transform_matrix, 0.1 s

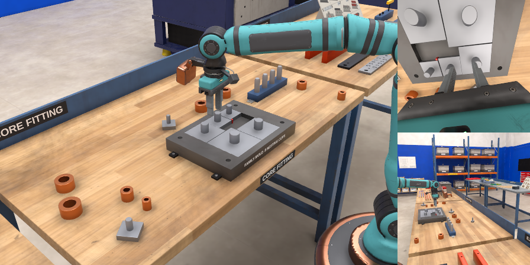R 619 292 980, 0 0 -100, -10 99 0, 38. Camera -150 1231 1619, 57 -64 -51, -75 -66 -2
matrix: -0.995 -0.104 0.003 0.619 -0.104 0.995 -0.003 0.292 -0.003 -0.004 -1.000 0.980; gripper: 0.038

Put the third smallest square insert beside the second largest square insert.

matrix: -0.985 -0.173 -0.002 0.601 -0.173 0.985 0.003 0.365 0.002 0.003 -1.000 0.974
